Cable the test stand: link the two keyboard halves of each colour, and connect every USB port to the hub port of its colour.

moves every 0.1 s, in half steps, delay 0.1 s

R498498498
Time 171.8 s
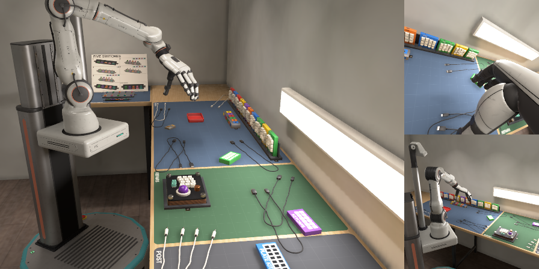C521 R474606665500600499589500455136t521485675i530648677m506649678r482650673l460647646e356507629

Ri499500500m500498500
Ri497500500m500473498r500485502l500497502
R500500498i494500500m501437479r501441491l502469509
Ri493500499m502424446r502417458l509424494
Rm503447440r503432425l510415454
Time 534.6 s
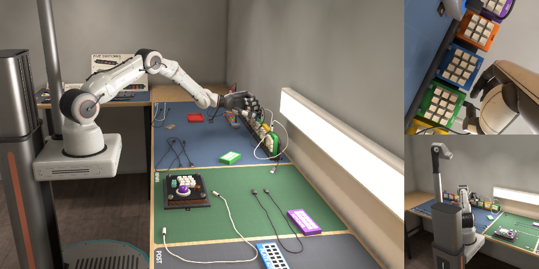C521 R570637682575519437565496576005t523546655i526585656m509561600r486558587l469557577e441563633

R459464531m500501503r500500503l501498505
R472472521m500501503r500500503l501499504
R490490503r500499502
R500498496r500499502l500501502
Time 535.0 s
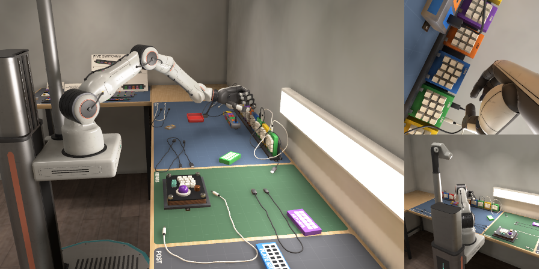C521 R564631687575519437565496576005t524548655i525586657m509562604r486559592l470555583e437559635

hold
R494496497t501497500i500502500r500499501
R479492490496498502500i500503500
R464486482495496505500t500497500
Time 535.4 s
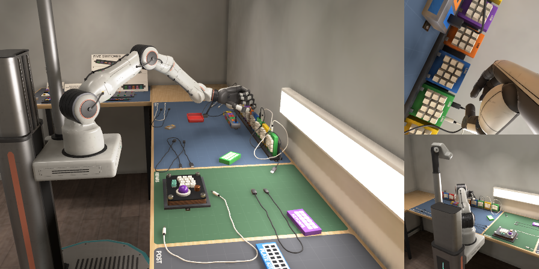C521 R563631687575519437565497576007t524546655i525587657m509562605r486558593l469556585e436559635

R453482459498492502500
R450484433506488499500
R457488410516484500500
R468492397524482501500
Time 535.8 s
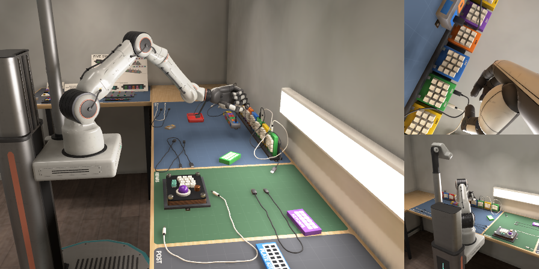C521 R554628677580521444558496582010t524544655i525589657m509562605r486557593l469556585e431544629

R479496394529484503500
R488500397533486506500
R495502404533488508500
R497504406534490512500
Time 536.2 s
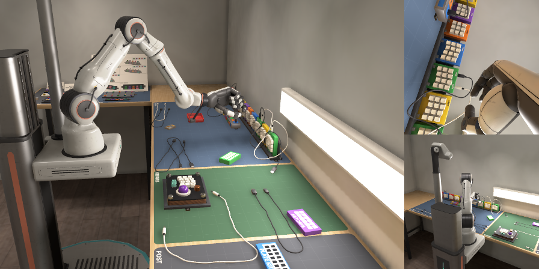C521 R550629657586534462547478586010t524544655i525589657m509562605r486557593l469556585e429529612

R499504409534492514500
R503502409534494514500
R503504409534496516500
R504504411534498518500
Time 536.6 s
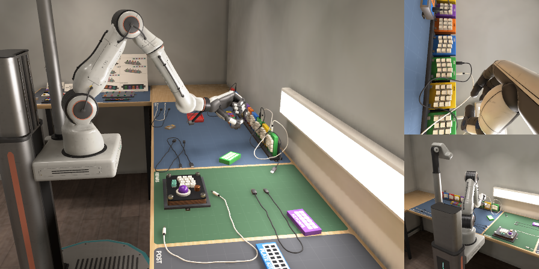C521 R550631639583551478544462581010t524544655i525589657m509562605r486557593l469556585e428523598

R506504413532498518500
R508504412532498518500
R506506413533500520500
R506506413531500521500
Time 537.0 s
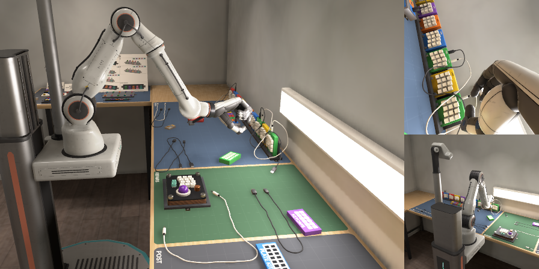C521 R550633620575565494549449571010t524544655i525589657m509562605r486557593l469556585e429520585

R508506412529502523500
R509508408529502525500
R511508410527502525500
R511510406525502527500
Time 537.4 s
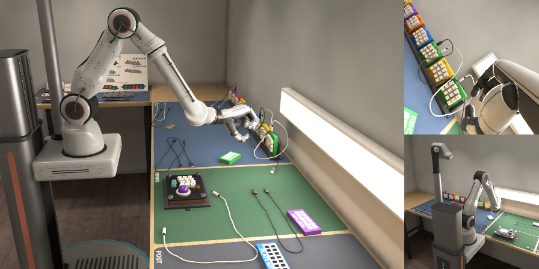C521 R552636602563577510559444558010t524544655i525589657m509562605r486557593l469556585e431520575

R513510406523502527500
R515510402522504530500
R512512400518506532500
R514510398516506534500
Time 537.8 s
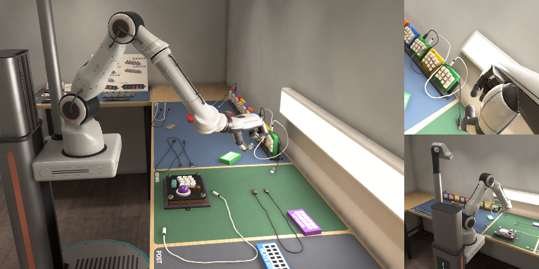C521 R554639581545586523572450548010t524544655i525589657m509562605r486557594l469556585e434524564

R514512396512508535500
R516514395506510536500
R514516398502514534500
R514516400498518534500
